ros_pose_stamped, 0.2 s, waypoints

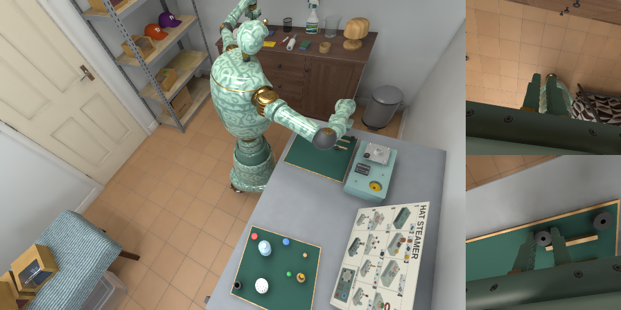R 415 -366 24, 1 0 -100, 60 -80 0, 24. L 364 659 233, -1 0 -100, 62 -78 -1, 11. Base. Camera -218 -971 1072, 4 58 -81, 92 -33 -19
right_pose: {position: {x: 0.4155, y: -0.3662, z: 0.0245}, orientation: {x: -0.948, y: -0.319, z: -0.004, w: 0.001}}
right_gripper: {position: 0.0236}
left_pose: {position: {x: 0.3640, y: 0.6594, z: 0.2333}, orientation: {x: -0.944, y: -0.329, z: 0.004, w: 0.004}}
left_gripper: {position: 0.0108}
base: {forward: 0.0000, left: 0.0000, turn_left: 0.000}

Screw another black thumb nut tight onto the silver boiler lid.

right_pose: {position: {x: 0.4159, y: -0.3681, z: 0.0491}, orientation: {x: -0.948, y: -0.319, z: -0.004, w: 0.001}}
right_gripper: {position: 0.0186}
left_pose: {position: {x: 0.3641, y: 0.6594, z: 0.2332}, orientation: {x: -0.944, y: -0.329, z: 0.004, w: 0.004}}
base: {forward: -0.0001, left: 0.0000, turn_left: 0.000}
